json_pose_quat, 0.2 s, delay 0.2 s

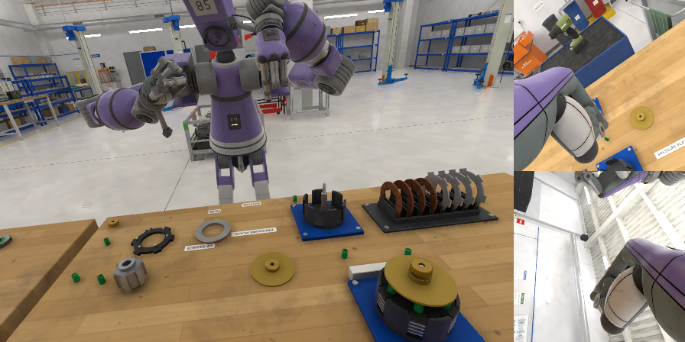R 616 -100 411, 99 1 12, -8 85 53, 0, tips 21 44 80, 18 46 124, 6 44 74, -10 40 66. L 539 106 356, 0 0 -100, -100 0 0, 0, tips 21 -44 80, 18 -48 125, 6 -44 75, -10 -40 66. Base. Camera 1115 47 440, -91 2 -41, 7 99 -9
{"right": {"position": [0.616, -0.100, 0.411], "rotation": [0.718, 0.179, 0.638, 0.212], "gripper": 0.000, "thumb": [0.021, 0.044, 0.080], "index": [0.018, 0.046, 0.124], "middle": [0.006, 0.044, 0.074], "ring": [-0.010, 0.040, 0.066]}, "left": {"position": [0.539, 0.106, 0.356], "rotation": [0.001, 0.707, -0.707, 0.002], "gripper": 0.000, "thumb": [0.021, -0.044, 0.080], "index": [0.018, -0.048, 0.125], "middle": [0.006, -0.044, 0.075], "ring": [-0.010, -0.040, 0.066]}, "base": [0.000, 0.000, 0.000]}

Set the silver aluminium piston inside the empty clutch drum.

{"right": {"position": [0.607, -0.096, 0.360], "rotation": [0.429, 0.493, 0.646, 0.394], "thumb": [0.022, 0.044, 0.080], "index": [0.017, 0.048, 0.125], "middle": [0.006, 0.044, 0.075]}, "left": {"position": [0.539, 0.106, 0.357], "middle": [0.006, -0.043, 0.075]}}
